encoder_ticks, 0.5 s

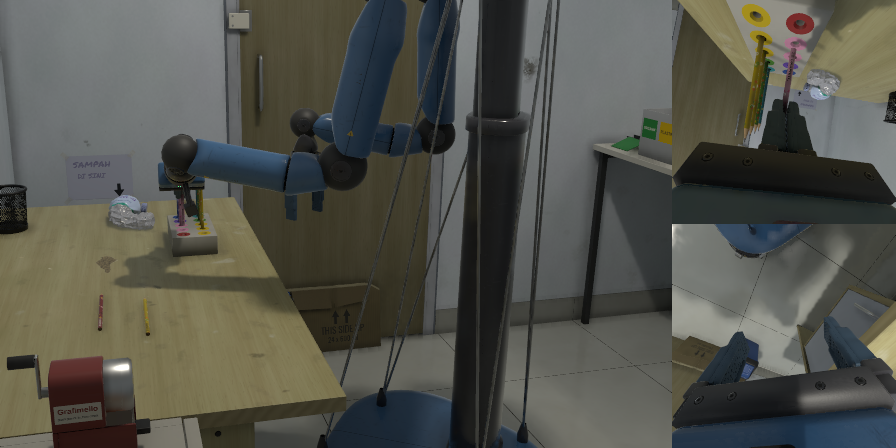R joints -15 -10 110 0 -100 34, 363 -139 41, 0 0 -100, 32 95 0, 94. L joints 14 5 94 55 -82 -74, 548 149 142, 41 -73 -54, 87 50 0, 6. Torso joints 694. Base. Camera -309 1665 576, 30 -91 -28, -95 -31 1
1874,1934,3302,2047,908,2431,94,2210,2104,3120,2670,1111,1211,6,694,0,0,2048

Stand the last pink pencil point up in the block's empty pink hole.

1875,1935,3302,2047,908,2431,94,2209,2105,3086,2710,1144,1178,0,694,0,0,2048
